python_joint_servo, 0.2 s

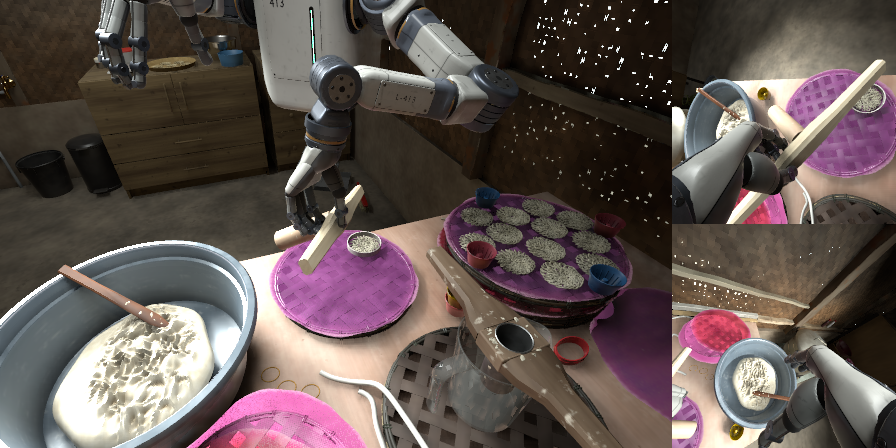R joints 104 10 -73 93 -112 102 -104, 457 45 478, 0 0 -100, 100 0 0, 96, tips 15 -12 123, 21 106 124, 4 106 125, -13 107 122, -28 104 102. L joints 39 56 -41 116 69 -93 -45, 377 230 232, 12 47 -88, -5 88 46, 17, tips 20 -38 124, 24 -72 126, 4 -67 125, -13 -61 123, -28 -78 109. Torso joints 655. Camera 795 453 581, -71 -37 -60, -45 89 -2
right.servo_j([1.821, 0.180, -1.280, 1.616, -1.959, 1.787, -1.807])
right.gripper.move(0.096)
right.move_thumb(0.015, -0.012, 0.123)
right.move_index(0.021, 0.106, 0.124)
right.move_middle(0.004, 0.106, 0.125)
right.move_ring(-0.013, 0.107, 0.122)
right.move_little(-0.028, 0.104, 0.102)
left.servo_j([0.675, 0.969, -0.709, 2.029, 1.200, -1.616, -0.788])
left.gripper.move(0.017)
left.move_thumb(0.020, -0.038, 0.124)
left.move_index(0.024, -0.072, 0.126)
left.move_middle(0.004, -0.067, 0.125)
left.move_ring(-0.013, -0.061, 0.123)
left.move_little(-0.028, -0.078, 0.109)
torso.move(0.655)

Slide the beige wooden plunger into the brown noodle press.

right.servo_j([1.820, 0.181, -1.280, 1.616, -1.959, 1.787, -1.807])
left.servo_j([0.802, 0.976, -0.732, 2.030, 1.188, -1.770, -0.852])
left.gripper.move(0.002)
left.move_thumb(0.021, -0.073, 0.105)
left.move_index(0.022, -0.049, 0.119)
left.move_middle(0.004, -0.064, 0.124)
left.move_ring(-0.012, -0.052, 0.120)
left.move_little(-0.028, -0.077, 0.109)
